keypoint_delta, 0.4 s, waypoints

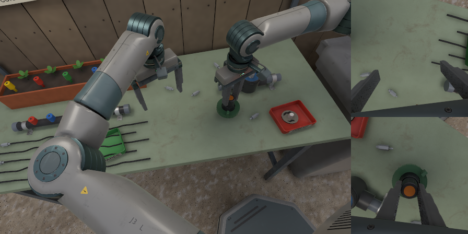R 144 604 435, 0 100 0, -86 0 -51, 33. L -97 548 419, 0 100 0, -86 0 -50, 128. Base. Camera 706, -8 85 52, 100 9 0

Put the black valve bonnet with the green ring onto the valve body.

R538424547492500495508500503 L500500500 B500500500
